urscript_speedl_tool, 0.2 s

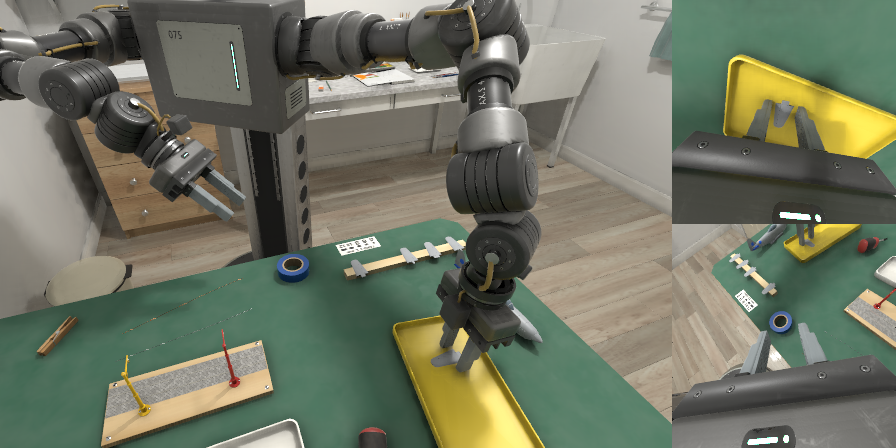R -183 358 547, 75 64 -17, -21 -1 -98, 40. L 180 494 348, -11 99 -5, 34 -1 -94, 34. Camera 512, 0 59 81, 100 0 0

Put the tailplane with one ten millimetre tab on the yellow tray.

speedl(in_tool([0.000, 0.000, 0.000, 0.00, 0.00, 0.00]), a=5) # right
rq_move(161) # right
speedl(in_tool([0.000, 0.000, 0.000, 0.00, 0.00, 0.00]), a=5) # left
rq_move(165) # left
